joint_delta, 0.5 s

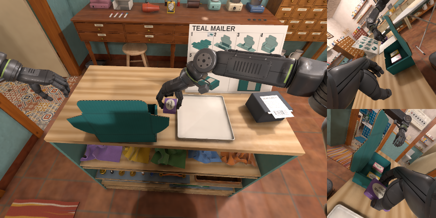R joints 92 33 -101 91 121 -50 -37, 498 -20 948, -13 6 -99, 11 99 5, 41, tips 12 9 104, 20 62 105, 5 62 106, -8 35 47, -18 35 43. L joints 87 73 -88 81 132 -73 -73, 504 363 992, 4 -13 -99, -27 95 -14, 41, tips 13 -13 104, 18 -67 105, 4 -67 105, -11 -67 102, -23 -68 91. Torso joints 704. Base. Head 0 50. Camera 131 1 1370, 64 0 -77, 0 -100 0

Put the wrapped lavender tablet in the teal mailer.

R489353495435489532534485t501520497i499491498m500490498r500500500l500500500 L498501499502500503499501t500500501i500500499m500500500r500500500l500500501 T502 B500500500
